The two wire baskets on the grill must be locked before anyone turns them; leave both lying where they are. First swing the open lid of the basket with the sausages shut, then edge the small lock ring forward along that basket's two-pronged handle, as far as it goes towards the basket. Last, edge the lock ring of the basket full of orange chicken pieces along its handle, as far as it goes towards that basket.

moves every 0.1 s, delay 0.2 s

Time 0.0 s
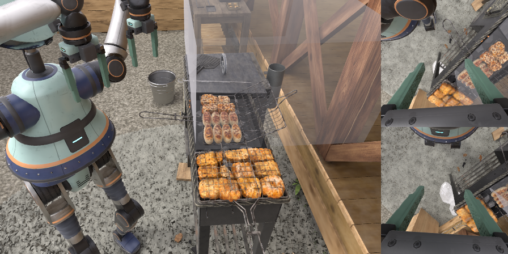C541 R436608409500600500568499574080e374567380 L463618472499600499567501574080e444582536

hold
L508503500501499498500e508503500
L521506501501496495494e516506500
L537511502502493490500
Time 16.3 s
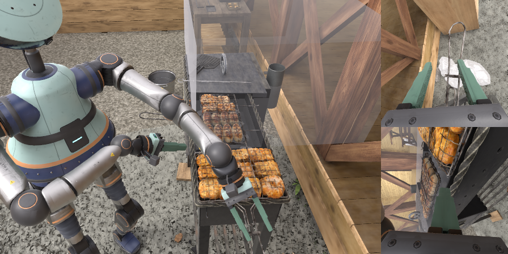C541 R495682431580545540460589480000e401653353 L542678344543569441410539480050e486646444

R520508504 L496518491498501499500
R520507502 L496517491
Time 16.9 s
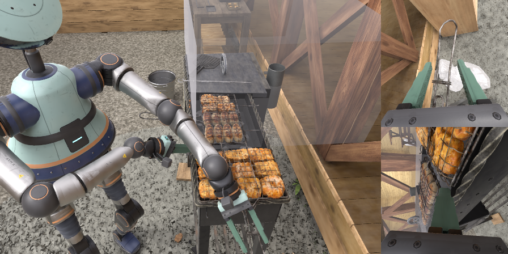C541 R504685432580545540460589480000e406652358 L539688340543567439410539479050e483650442

R503501494 L499508512504498501500
R503501493 L499507517506498502500
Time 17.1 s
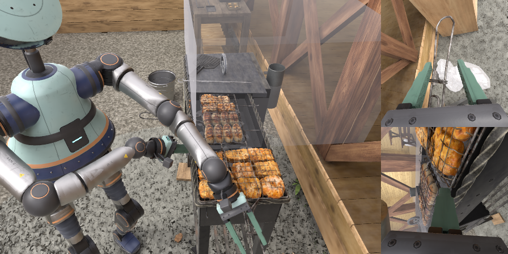C541 R505685432580545540460589480000e406652359 L539690341543566439410539479050e483651442

L500508522507497503500
L499508522507496503500
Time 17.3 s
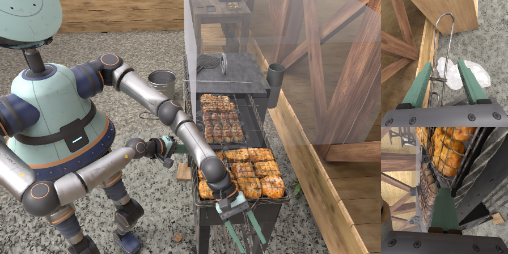C541 R505685432580545541460589480000e406652359 L539690343544568441411540479051e484652443

L499508522507496503500
R503501493 L499508523507496503500
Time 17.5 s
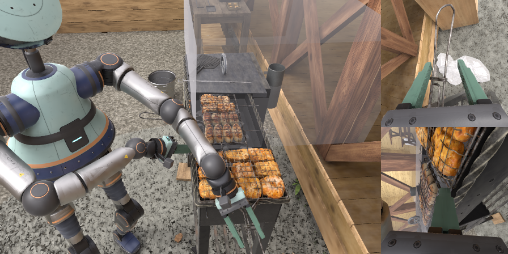C541 R505685432580545541460589480000e406652359 L539690346544570444411540480051e485652446

L498508524507496503500
L498508524506496503500
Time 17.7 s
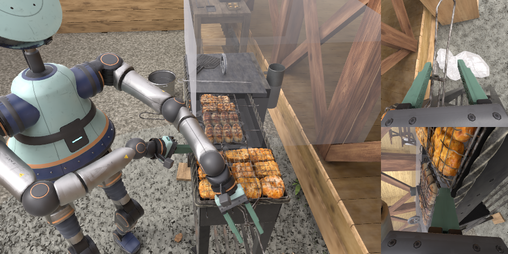C541 R505685432579545541460589480000e406652359 L539691350544574449411540480051e487652448

L497508523
L496508521
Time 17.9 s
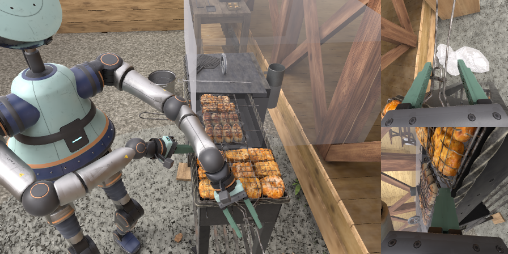C541 R505685432579545541460589480000e406651359 L539691354545576453411540480051e488652450

L497508515
hold
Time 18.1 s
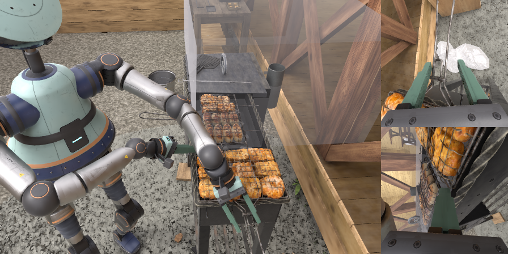C541 R505685432579545541460589480000e406651359 L538691357545576454411541480052e490653453

hold
R503501493 L501508502
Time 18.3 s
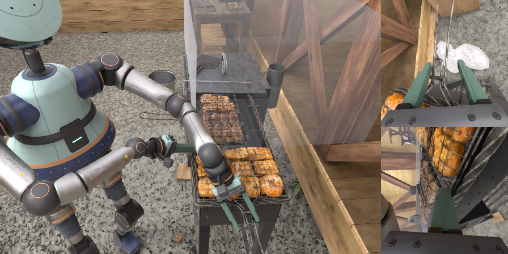C541 R505685433579545542460589480000e406652359 L538691359545576453411541480051e491653456

R500500496 L502506496502497503503
R491496494 L501497493
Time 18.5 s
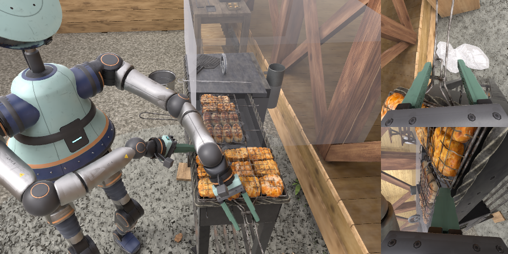C541 R505685433579545542460589480000e406651359 L538691359545576453411540480051e491653456

R481490491499501500519 L499483494500499501509
R473482490 L495464499
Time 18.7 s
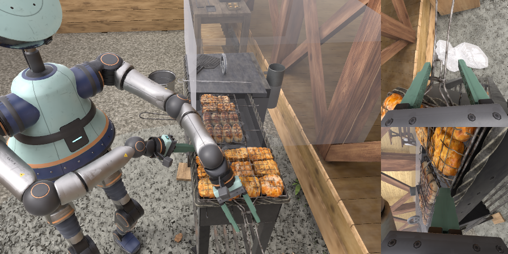C541 R504685433580545540459589480000e406652359 L538692358544578456410539480055e490653453

R470478489500500500540 L492453505500500500512e505485503
R469476486500500500532 L490445510
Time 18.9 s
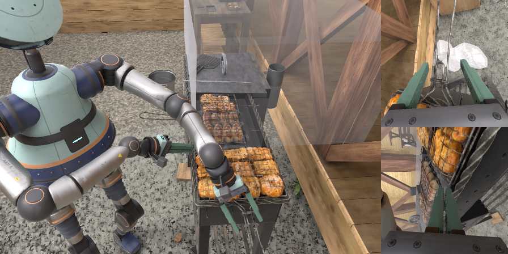C541 R501683431580545540459589480003e404652356 L538688357544578456410539479063e489651452

R470474485500500500539 L488443511500500501508
R474477487 L489453510
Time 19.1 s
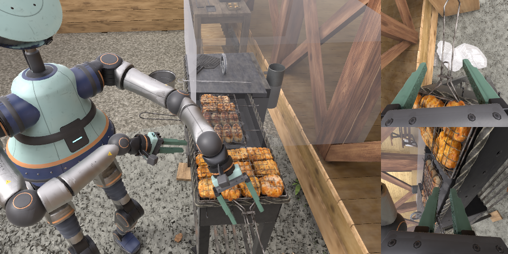C541 R494679429580545539460589480021e400650351 L536678358544578455410539479072e491647452

R480482490 L492467508
R489491495 L496484504
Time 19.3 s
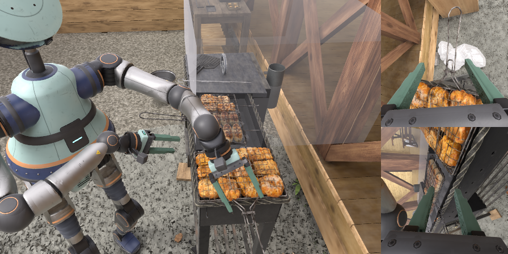C541 R486671425580545539460589480044e396647346 L533663361544578455410539479080e492643454

hold
R500500500
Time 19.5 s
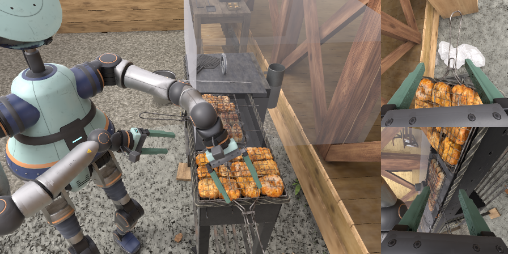C541 R483669423580545539460589480057e392645343 L532658363544578455410539479080e493639455

hold
hold
hold
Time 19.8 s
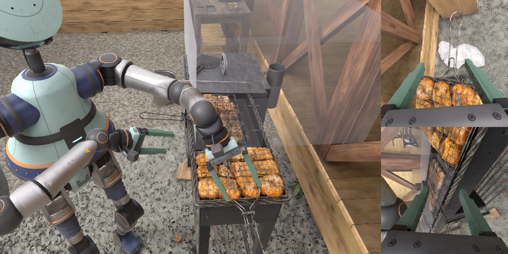C541 R482668423580545539460589480060e392644342 L532657363544578456410539479080e493639455

L500500499
hold
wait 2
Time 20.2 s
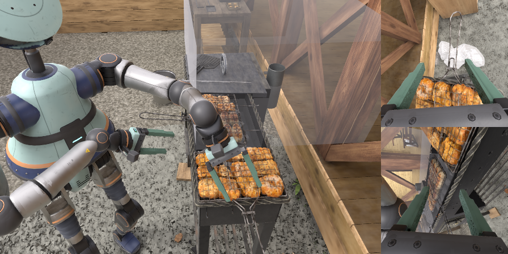C541 R482668423580545539460589480060e392644342 L532657363544578456410539479080e493639454

hold
hold
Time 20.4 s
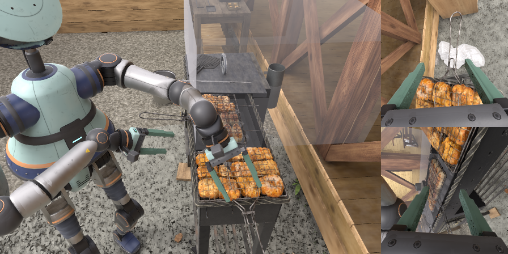C541 R482668423580545539460589480060e392644342 L532657363544578456410539479080e493639454

hold
hold
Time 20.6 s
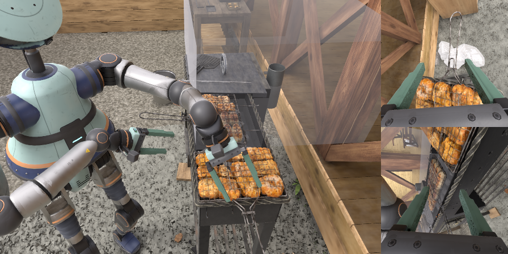C541 R482668423580545539460589480060e392644342 L532657363544578456410539479080e493639454

hold
hold
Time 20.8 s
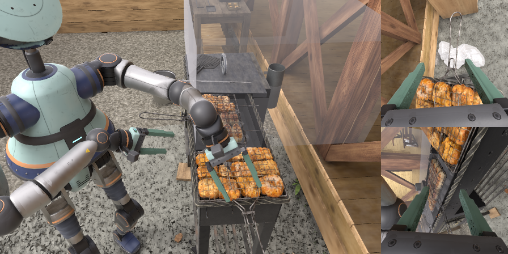C541 R482668423580545539460589480060e392644342 L532657363544578456410539479080e493639454

hold
hold
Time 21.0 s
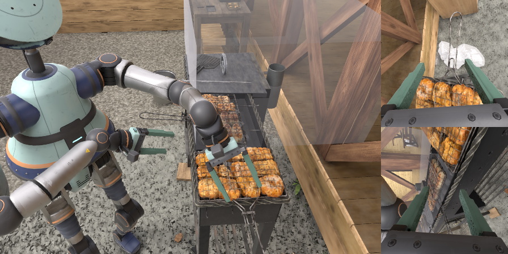C541 R482668423580545539460589480060e392644342 L532657363544578456410539479080e493639454

done
